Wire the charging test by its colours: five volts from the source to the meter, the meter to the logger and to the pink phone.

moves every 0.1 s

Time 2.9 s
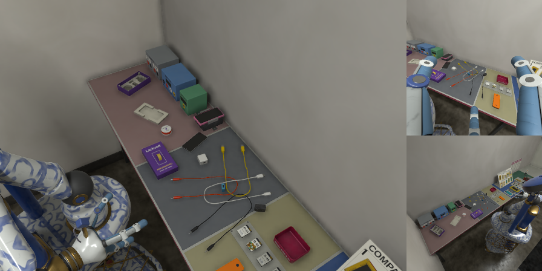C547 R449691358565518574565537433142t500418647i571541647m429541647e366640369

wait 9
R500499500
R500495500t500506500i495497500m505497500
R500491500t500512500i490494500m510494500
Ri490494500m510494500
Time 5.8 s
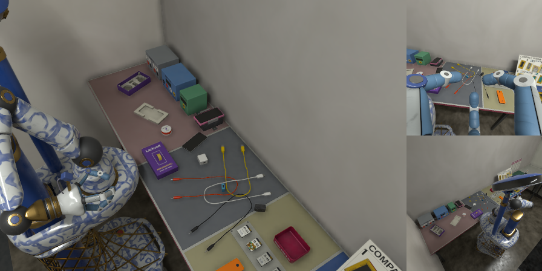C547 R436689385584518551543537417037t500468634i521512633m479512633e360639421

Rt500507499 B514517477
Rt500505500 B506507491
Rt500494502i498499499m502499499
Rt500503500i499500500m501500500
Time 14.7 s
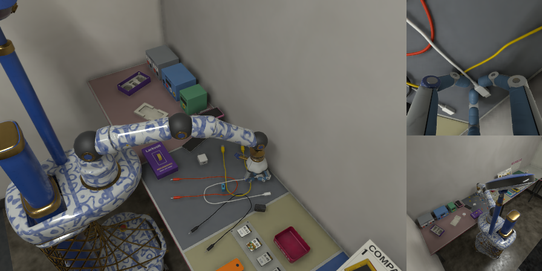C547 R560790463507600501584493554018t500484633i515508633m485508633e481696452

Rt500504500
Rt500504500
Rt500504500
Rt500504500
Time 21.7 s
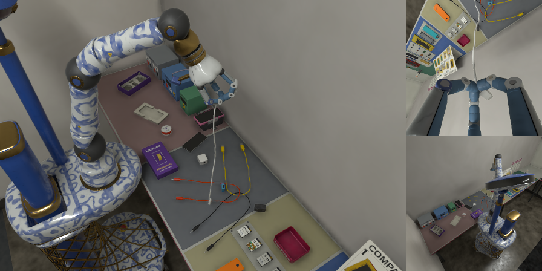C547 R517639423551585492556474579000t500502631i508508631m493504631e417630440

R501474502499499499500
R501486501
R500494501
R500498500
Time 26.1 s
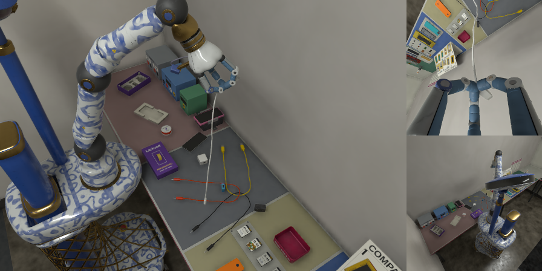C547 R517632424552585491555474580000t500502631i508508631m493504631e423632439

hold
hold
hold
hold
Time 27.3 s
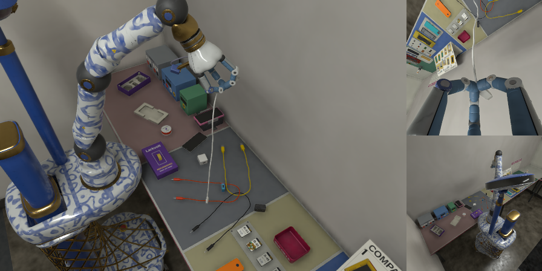C547 R517632424552585491555474580000t500502631i508508631m493504631e423632439

hold
hold
hold
hold
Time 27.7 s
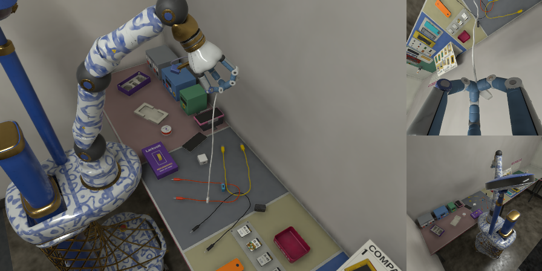C547 R517631424552585491555474580000t500502631i508508631m493504631e423632439

hold
hold
hold
hold
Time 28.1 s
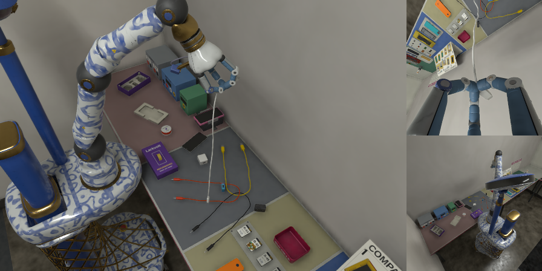C547 R517632424552585491555474580000t500502631i508508631m493504631e423632439

hold
hold
hold
R498500509
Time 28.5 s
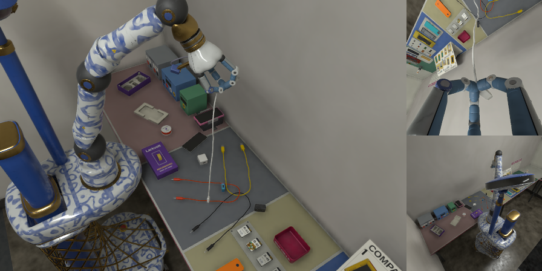C547 R517632424552585491555474580000t500502631i508508631m493504631e423632439

R496499517
R495499522
R496500523
R495500526501500500500
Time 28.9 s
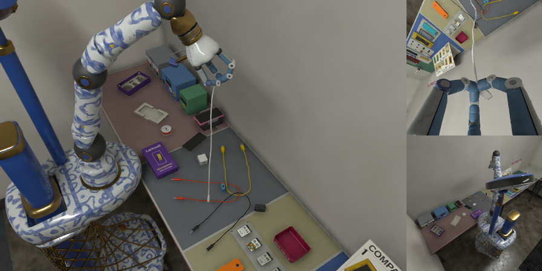C547 R515631432552585491555475580000t500502631i508508631m493504631e420631442

R494499530
R493499535501500501500
R492499539502500502500
R491499544503499503500
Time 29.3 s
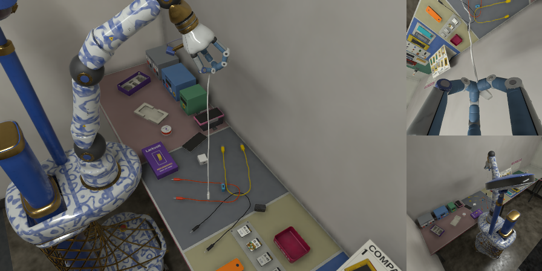C547 R512631447551586492555474579000t500502631i508508631m493504631e418630445

R489499547503499503500
R487499551504499503500i478484477
R484499554505499503500
R481499555506498504500
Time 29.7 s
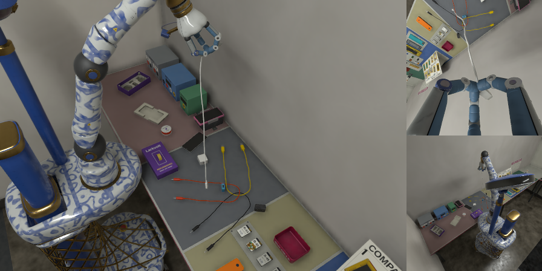C547 R505631469548588497556472578000t500502631i508508631m493504631e420631450

R478500555506498504500
R474500553507498504500
R471500552508498504500
R469500549508498504500
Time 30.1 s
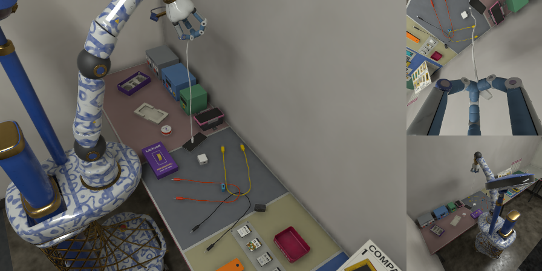C547 R494631493542590507555468577000t500502631i508508631m493504631e420631455

R466500547509497505500
R462501545509497506500
R459501543509498506500
R457502541509498506500
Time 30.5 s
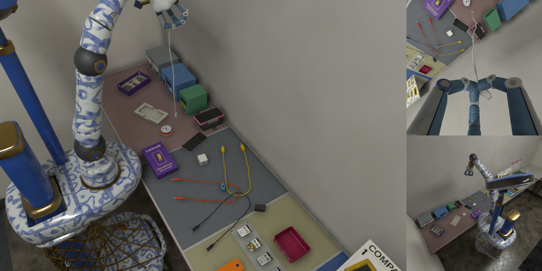C547 R477631513535592519556463574000t500502631i508508631m493504631e416631458

R454502538509497506500
R451501536509497507500
R450501535509497508500
R449501535508497508500
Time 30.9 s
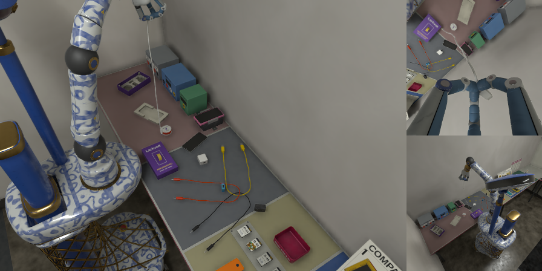C547 R458632528527592530557460572000t500502631i508508631m493504631e410630458

R448502533507498508500
R449502532506498508500
R451502530506498508500
R454502529505498508500
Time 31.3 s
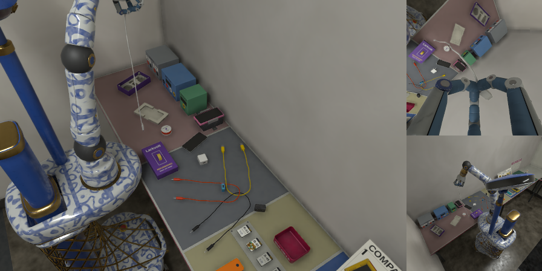C547 R432633543514591539560460570000t500502631i508508631m493504631e407630460

R457503527503497508500
R460510526502498508500
R464519524501498507500
R469531520
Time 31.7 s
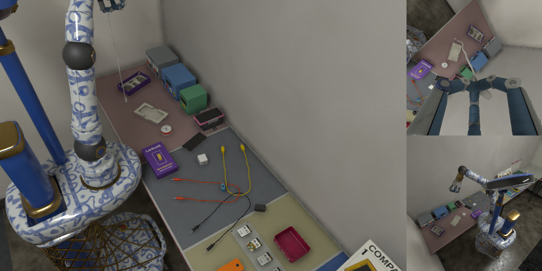C547 R415636553505591541562465570000t500502631i508508631m493504631e406631464

R474544519500499503500
R479554517499500502500
R484560517498500500500
R489562515498500499500
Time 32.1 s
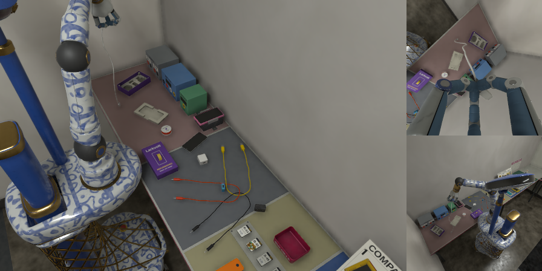C547 R404657561502592540562468571000t500502631i508508631m493504631e403630461

R494563514497500498500
R499562513497500498500e508502509
R503562512497501498500
R508562510497501498500
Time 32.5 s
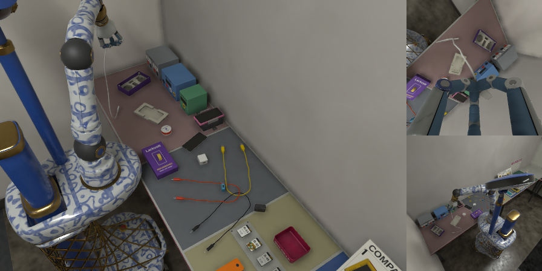C547 R402687568505594535562470572000t500502631i508508631m493504631e406631465

R510561510497500498500
R514560512497500498500
R517559513497501498500
R518558515497501498500
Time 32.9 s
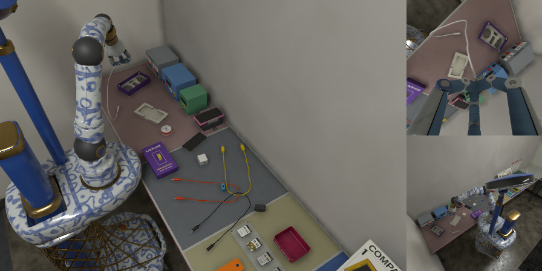C547 R407714573508595530562472573000t500502631i508508631m493504631e411635475

R520557516498500499500
R521557518498500499500
R522557518498500499500
R522557519498500500500
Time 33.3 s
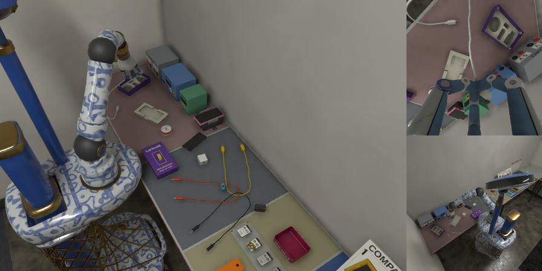C547 R415739580509596526561474574000t500502631i508508631m493504631e417645491

R523556518498500500500
R522556517499500500500
R520555517499500501500
R519550515
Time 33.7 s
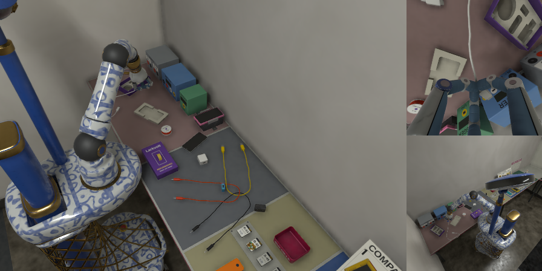C547 R423763588508597522562478575000t500502631i508508631m493504631e423660505

R519544513e515533519
R518533511501500501500e515528513
R519523510
R518514510
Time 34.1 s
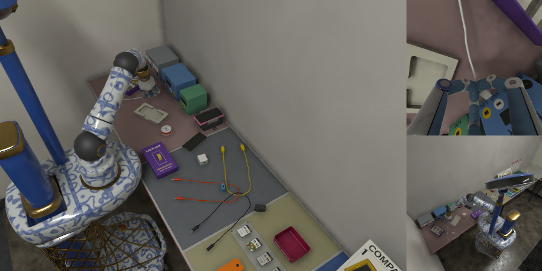C547 R430778594507597522562479575000t500502631i508508631m493504631e429672512

R517509509
R516506508
R514504507
hold
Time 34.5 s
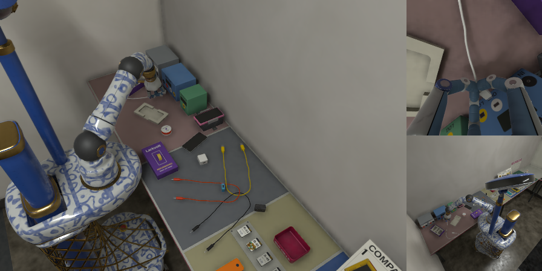C547 R437782598507597523562478575000t500502631i508508631m493504631e432678514

R502500501
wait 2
R501500500
hold
R501500500
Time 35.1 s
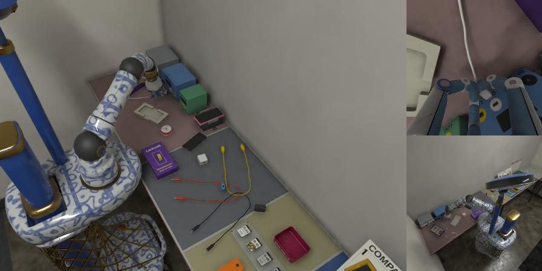C547 R437782598507597523562478575000t500502631i509508631m493504631e432679514

hold
hold
R500499500
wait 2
R506500502500499499500
R512500504500498499500
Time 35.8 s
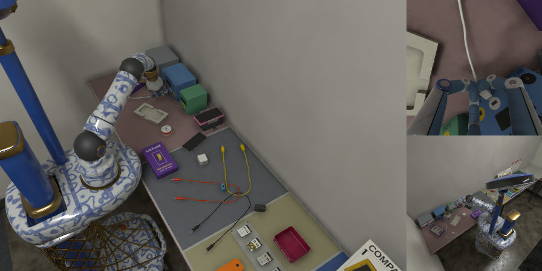C547 R439782599507597523561477576000t500502631i509508631m493504631e432679514

R513500504
R510500503499499500500
R506500502500499499500
hold
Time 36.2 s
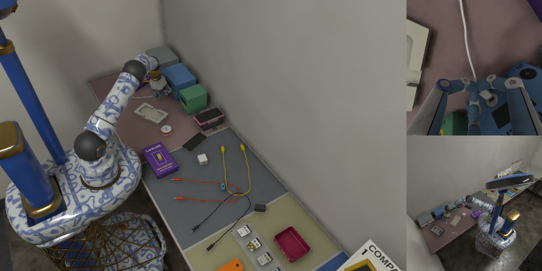C547 R443782600508597523560477577000t500502631i509508631m493504631e434682514

hold
R502499501
R504499502
R504499502
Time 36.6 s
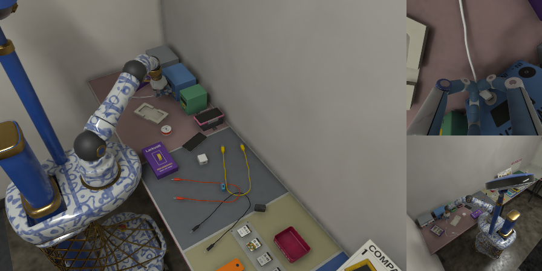C547 R444782601508597523560477577000t500502631i509508631m493504631e434683515

R503500502
R503501502
R505501502
R505500502
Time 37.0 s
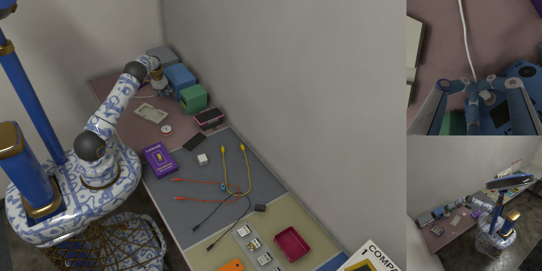C547 R445782601508597523560477577000t500502630i508508631m492503631e434684515

R505499502
hold
hold
R506499502501503496500
